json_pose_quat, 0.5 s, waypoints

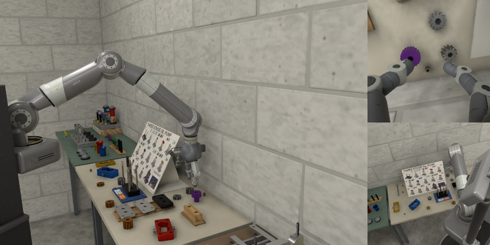R 512 -482 99, 9 5 -99, 69 71 10, 49, tips 0 -37 176, 30 124 157, 0 35 178, -30 124 157. Base. Camera -707 -1123 645, 86 47 -21, 48 -88 -3
{"arm": {"position": [0.512, -0.482, 0.099], "rotation": [0.034, 0.377, 0.925, 0.041], "gripper": 0.049, "thumb": [0.000, -0.037, 0.176], "index": [0.030, 0.124, 0.157], "middle": [0.000, 0.035, 0.178], "ring": [-0.030, 0.124, 0.157]}, "base": [0.000, 0.000, 0.000]}

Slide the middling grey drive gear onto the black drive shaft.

{"arm": {"position": [0.564, -0.446, 0.070], "rotation": [0.011, 0.194, 0.979, 0.061], "gripper": 0.050, "thumb": [0.000, -0.038, 0.176], "middle": [0.000, 0.036, 0.178]}}
